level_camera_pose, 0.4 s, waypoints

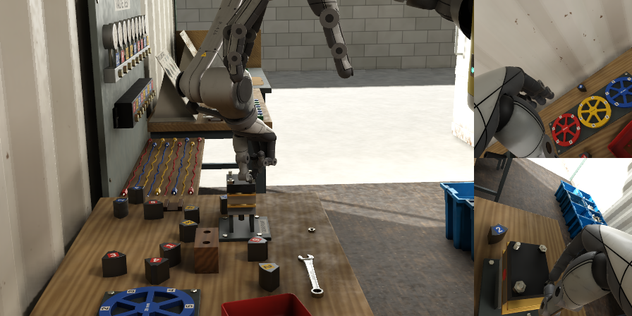R 23 373 1264, 0 100 1, 53 0 85, 0, tips 18 39 123, 19 63 124, 7 47 80, -11 43 71. L 60 83 729, 0 100 0, 100 0 2, 104, tips 9 10 133, 25 -112 135, 6 -113 135, -11 -113 131. Base. Camera 1349, 0 25 97, 100 2 0
R506593566500600501553500585000t500500500i500500500m500500500r500500500 L515521432500600500600500502104t500500500i500500500m500500500r500500500 B500500500

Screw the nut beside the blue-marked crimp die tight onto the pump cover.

R506594566501600500595499531000t501506497i501495497m500500496r500500496
